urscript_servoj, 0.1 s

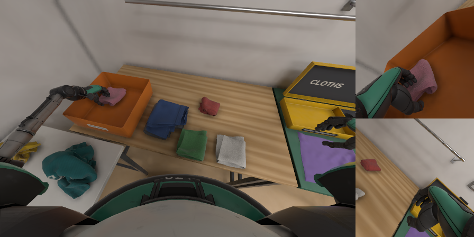R joints 35 137 -85 128 65 17 31, 265 -505 198, 25 0 -97, 97 -1 25, 35, tips 15 22 124, 21 72 126, 4 72 125, -12 72 122, -28 74 109. L joints 25 50 -22 70 68 -40 -22, 570 432 42, 13 -2 -99, -97 21 -13, 50, tips 15 -14 125, 21 -79 126, 4 -80 125, -12 -80 122, -28 -82 109. Torso joints 329. Base. Head 0 54. Camera 93 0 572, 54 0 -84, 0 -100 0
servoj([0.6155, 2.3903, -1.4796, 2.2373, 1.1313, 0.2998, 0.5325]) # right
rq_move(162) # right
set_thumb([0.015, 0.022, 0.124]) # right
set_index([0.021, 0.072, 0.126]) # right
set_middle([0.004, 0.072, 0.125]) # right
set_ring([-0.012, 0.072, 0.122]) # right
set_little([-0.028, 0.074, 0.109]) # right
servoj([0.4371, 0.8672, -0.3817, 1.2201, 1.1861, -0.7020, -0.3787]) # left
rq_move(122) # left
set_thumb([0.015, -0.014, 0.125]) # left
set_index([0.021, -0.079, 0.126]) # left
set_middle([0.004, -0.080, 0.125]) # left
set_ring([-0.012, -0.080, 0.122]) # left
set_little([-0.028, -0.082, 0.109]) # left
set_torso([0.329])
set_base([0.000, 0.000, 0.0000])
set_head([-0.0007, 0.9479])

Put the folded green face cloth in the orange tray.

set_thumb([0.015, 0.021, 0.124]) # right
servoj([0.4386, 0.8830, -0.3789, 1.2447, 1.1703, -0.7242, -0.3399]) # left
rq_move(121) # left
set_index([0.021, -0.080, 0.126]) # left
